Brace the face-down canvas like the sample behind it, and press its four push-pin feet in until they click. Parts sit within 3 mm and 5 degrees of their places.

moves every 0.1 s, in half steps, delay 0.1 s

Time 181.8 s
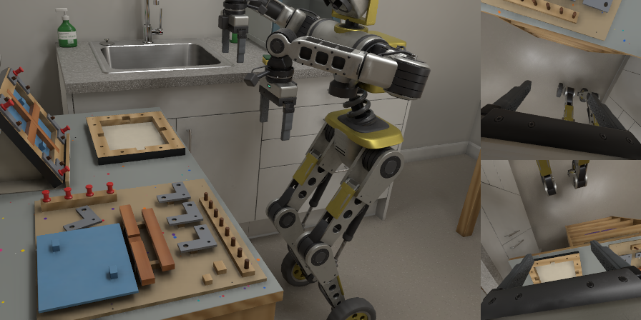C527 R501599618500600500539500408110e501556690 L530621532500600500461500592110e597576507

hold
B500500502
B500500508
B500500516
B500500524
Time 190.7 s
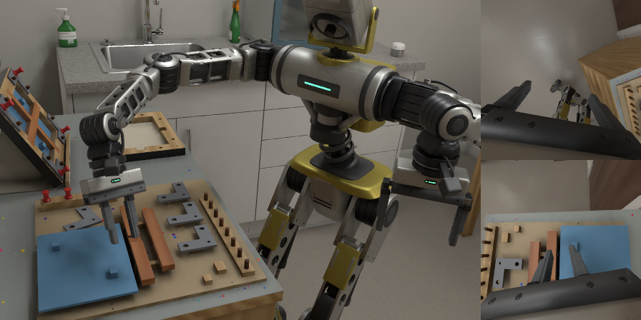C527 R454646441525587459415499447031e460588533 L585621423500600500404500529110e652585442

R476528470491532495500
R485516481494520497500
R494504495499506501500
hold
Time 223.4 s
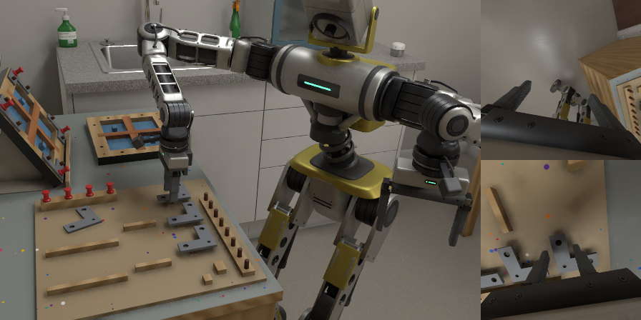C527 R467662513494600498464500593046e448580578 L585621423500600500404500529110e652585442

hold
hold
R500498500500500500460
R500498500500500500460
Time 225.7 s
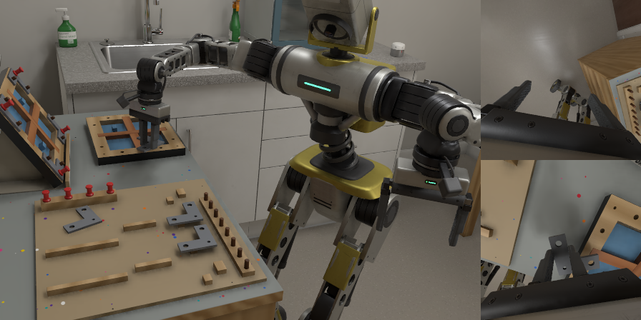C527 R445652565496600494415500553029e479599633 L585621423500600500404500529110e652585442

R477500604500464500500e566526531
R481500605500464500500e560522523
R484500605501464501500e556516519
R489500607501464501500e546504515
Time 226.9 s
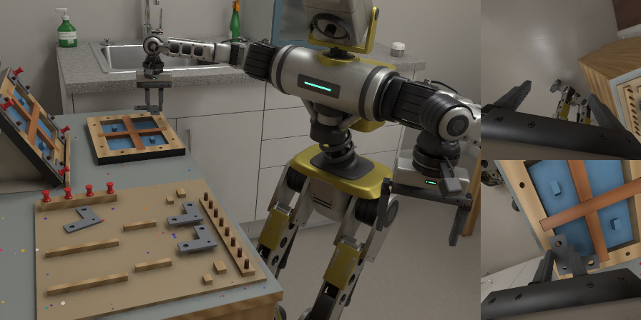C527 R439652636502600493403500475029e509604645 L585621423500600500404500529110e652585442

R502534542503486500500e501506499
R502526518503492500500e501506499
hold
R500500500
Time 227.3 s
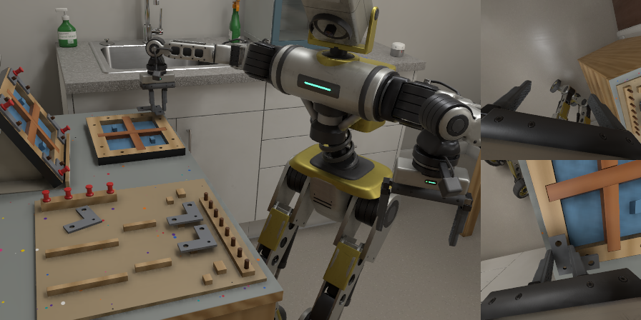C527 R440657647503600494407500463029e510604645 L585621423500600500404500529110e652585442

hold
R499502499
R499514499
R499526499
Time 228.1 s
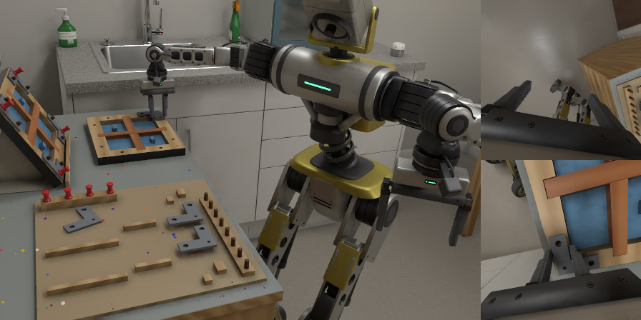C527 R439662647502600493407500462042e510605645 L585621423500600500404500529110e652585442

hold
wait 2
R500490500
R500478497500502500500
R502458474501508499500e501496501
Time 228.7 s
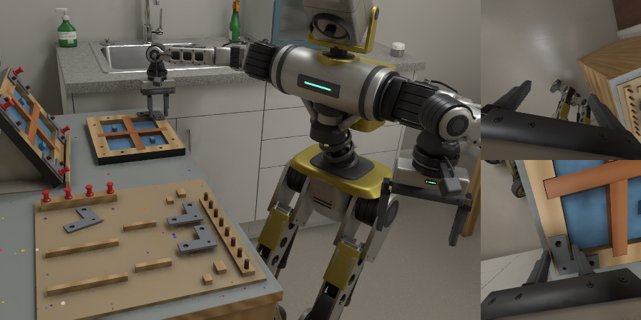C527 R439661647502600493407500463042e510605645 L585621423500600500404500529110e652585442

R505444447503514500503
R510460422503522500500e509482505
R512486405501526501500e506478505
R512500396501528501500e496488502
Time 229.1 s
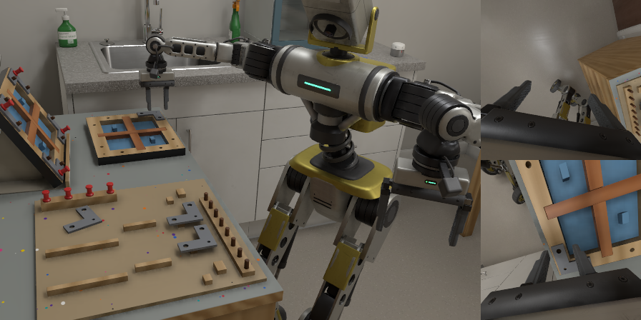C527 R440652636502600495404500473045e511603646 L585621423500600500404500529110e652585442

R513502395501530499500e486502498
R514500396501530499500e477506495
R514500396503530500500e470504494
R516500397501530501500e460500490
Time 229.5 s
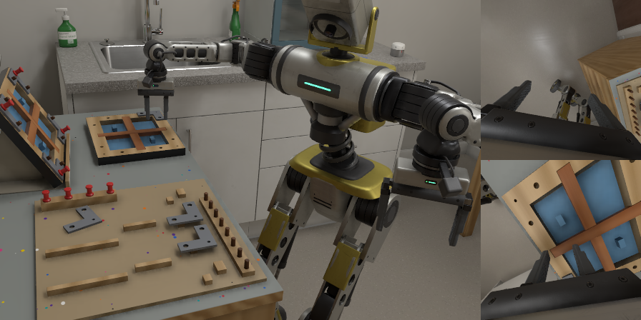C527 R443652613500600497400500494045e508602646 L585621423500600500404500529110e652585442

R516500397500530500500e450496486
R519500397501530499500e441492484
R520500399501530499500e433490476
R520500399501532499500e427488470
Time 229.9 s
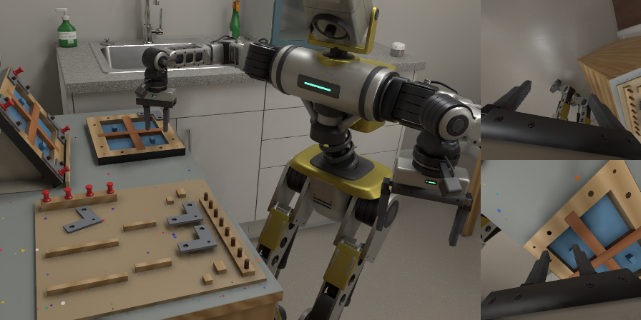C527 R447652590500600499401500516045e497601643 L585621423500600500404500529110e652585442

R522500397501532499500e418482459
R523500399501530499500
R524500400503530500500
R526500399501530499500
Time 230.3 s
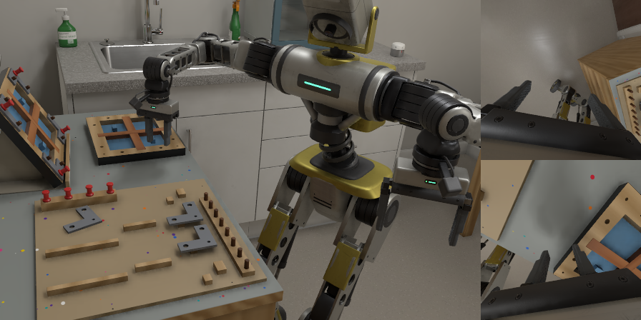C527 R452652568500600500408500538045e479596634 L585621423500600500404500529110e652585442

R527500397501530499500
R527500400501532499500
R530500400500532500500
R530498400500530500500
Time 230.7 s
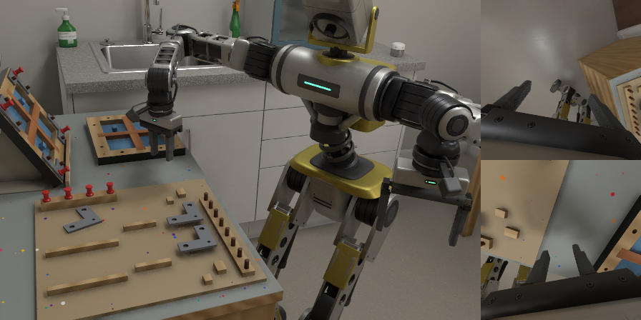C527 R458652545501600502419500558045e460587615 L585621423500600500404500529110e652585442

R530498400500530497500e456464386
R533500400500530497500e467470382
R533500400501530499500e477480383
R537500401500530497500e487490387
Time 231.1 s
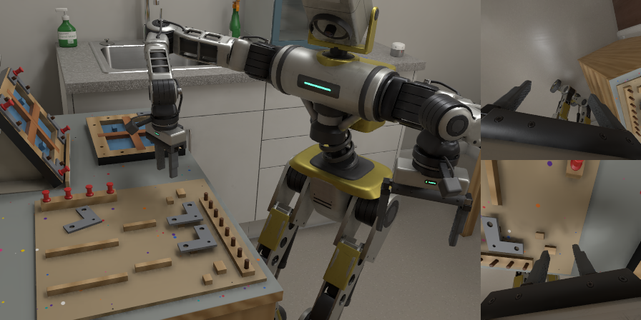C527 R464652523503600503434500575045e450580590 L585621423500600500404500529110e652585442

R536500402500530497500e497490391
R536500402500528497500
R535502407501526499500
R528516428500522500500
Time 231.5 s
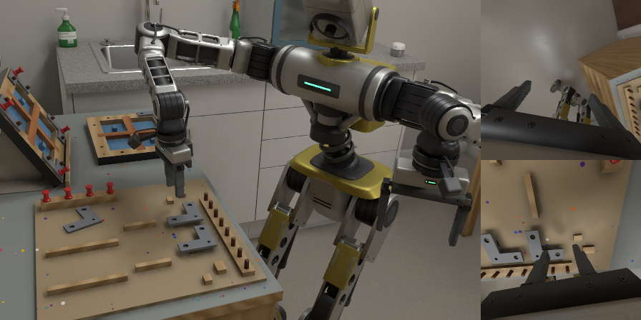C527 R472652501506600503453500588045e449578566 L585621423500600500404500529110e652585442

R518528451499516499500
R509520476
hold
R500500500
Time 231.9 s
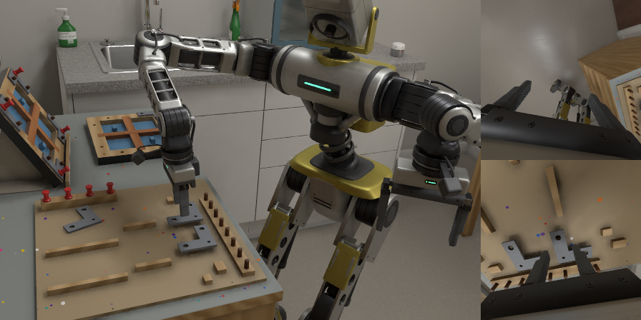C527 R477656489507600503464500593045e451580553 L585621423500600500404500529110e652585442

hold
R499504501
R499520501
R497534500
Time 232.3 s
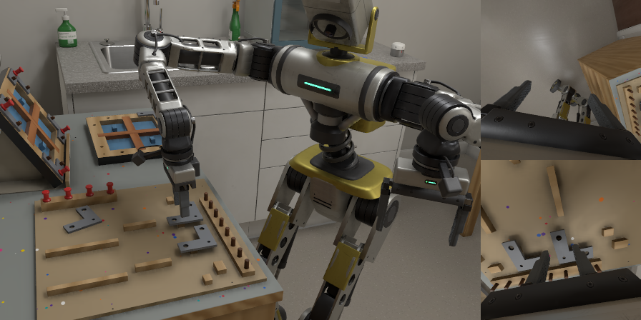C527 R477657489507600502464500593045e451580553 L585621423500600500404500529110e652585442

R497534500
R500524500
R500512500
hold
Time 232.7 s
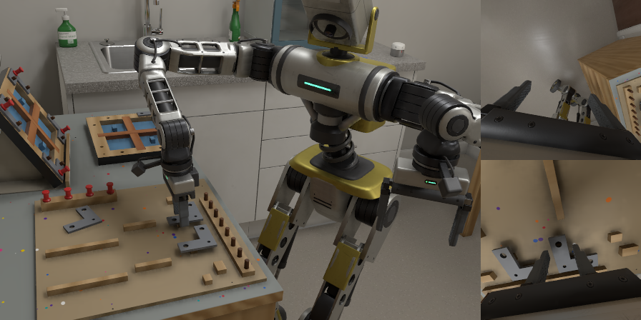C527 R477663489507600502464500593045e451584552 L585621423500600500404500529110e652585442

hold
R500498500500500500460
R500498500500500500460
R500500500500500500470
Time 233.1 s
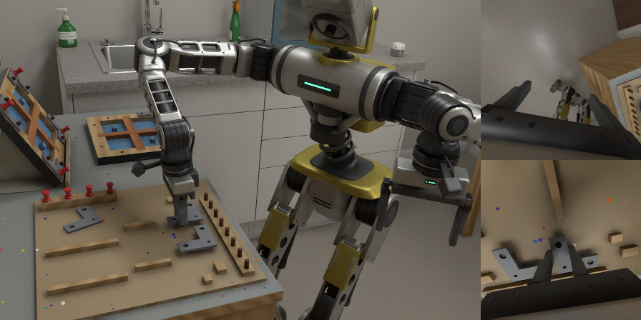C527 R477663489507600502464500593029e451584552 L585621423500600500404500529110e652585442

hold
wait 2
R500490500
R500476503
R494452519
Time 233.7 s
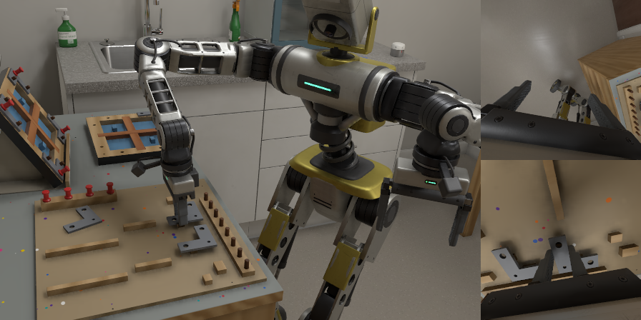C527 R477663489507600502464500593029e451584552 L585621423500600500404500529110e652585442

R482436540
R469454566
R461482586e489490594
R461498595e495498599
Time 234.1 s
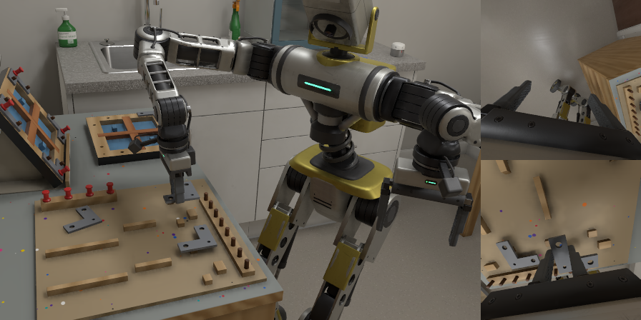C527 R473652498507600502464501593029e449579564 L585621423500600500404500529110e652585442

R463500596e503506603
R466502599e511512606
R467502600
R470500600501498501500
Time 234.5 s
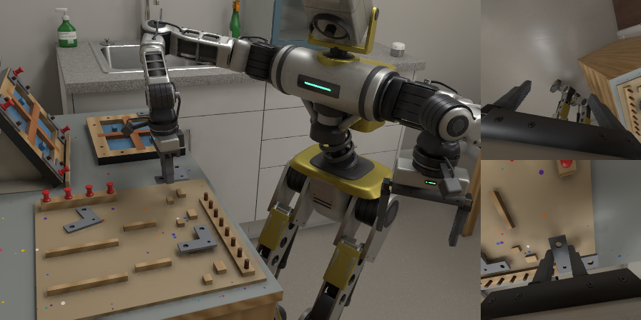C527 R465652519507600502464501593029e449580587 L585621423500600500404500529110e652585442

R473500600
R477500601
R480500601
R481500603
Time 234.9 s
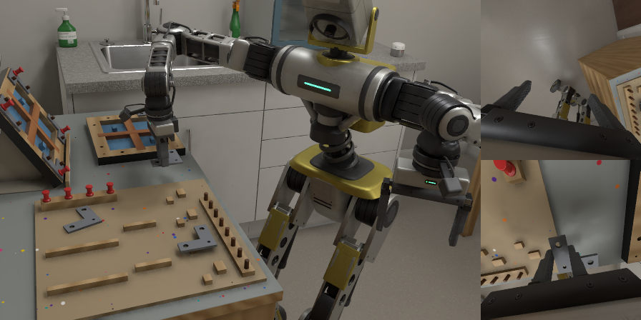C527 R459652542506600502463500593029e458586612 L585621423500600500404500529110e652585442

R486500604
R488500604
R490500602e589542566
R494502601501500499500
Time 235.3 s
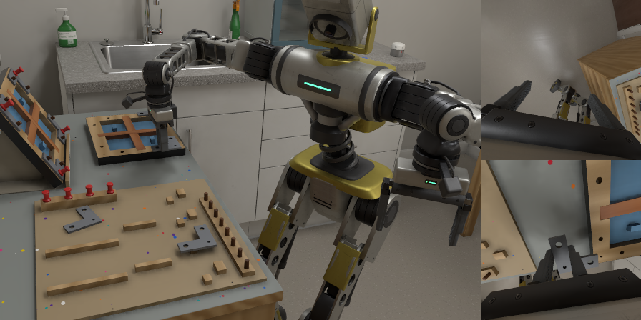C527 R455652565506600502463500593029e476595632 L585621423500600500404500529110e652585442

R495508594
R497522571
R499534543
R499524518
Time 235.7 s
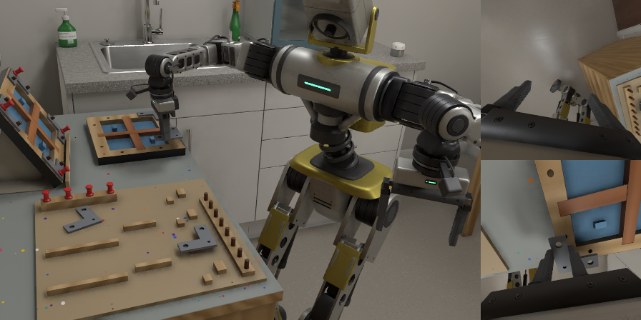C527 R454654584507600502463500593029e493601641 L585621423500600500404500529110e652585442

R499508504
Re501510499
hold
hold
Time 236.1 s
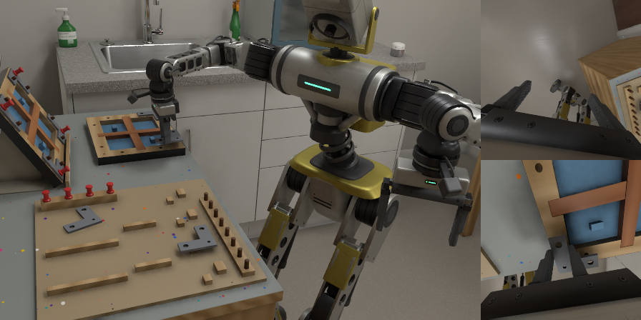C527 R454657587507600503463500593029e495601642 L585621423500600500404500529110e652585442

R500514500
R501528499
R501526499
R500514500500500500513
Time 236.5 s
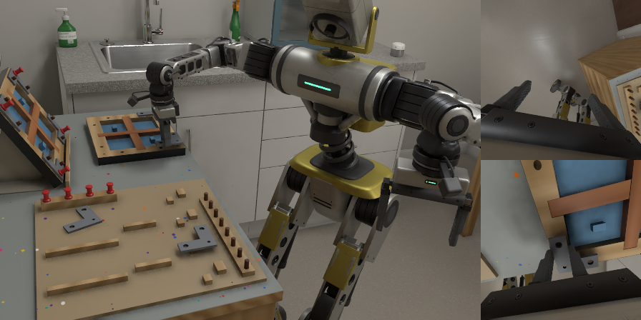C527 R454660586507600503463500593029e495601642 L585621423500600500404500529110e652585442

R499506499
R500502500
hold
hold
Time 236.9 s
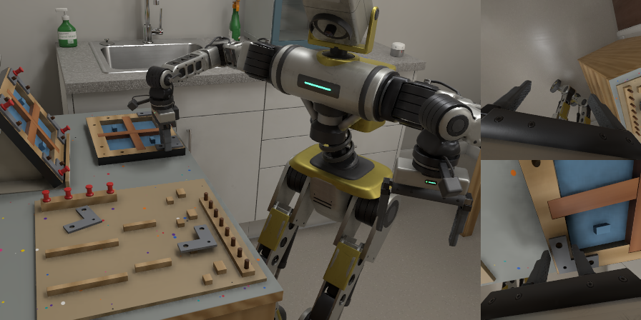C527 R454662586507600503463500593042e495601642 L585621423500600500404500529110e652585442

hold
R500490500
R498478496
R491456475500510500500
R481442450500520497503
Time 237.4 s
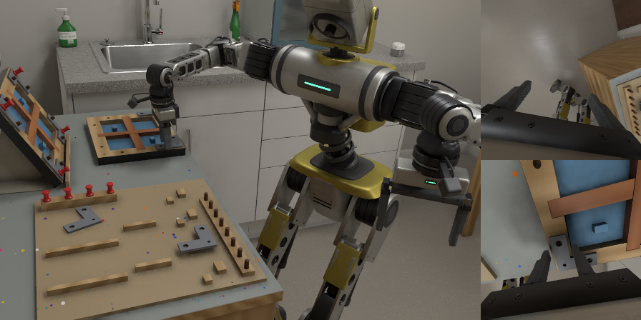C527 R454660586507600503463500593042e494601642 L585621423500600500404500529110e652585442

R473460426500528497500e422486461
R467488412500534497500e410476447
R465498408501538496500e410464438
R465500405500538494500
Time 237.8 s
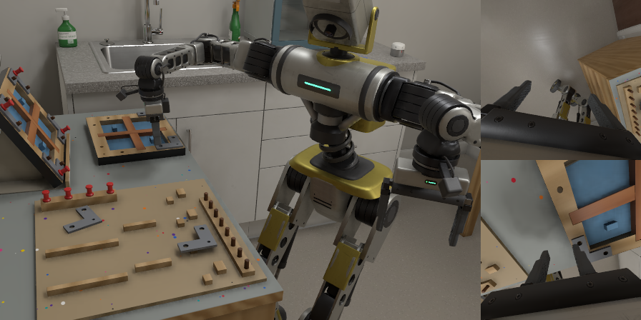C527 R449652571509600501482500598045e479597634 L585621423500600500404500529110e652585442

R465500405498538496500
R467500406498538496500
R465500405498538496500
R465500405500538497500
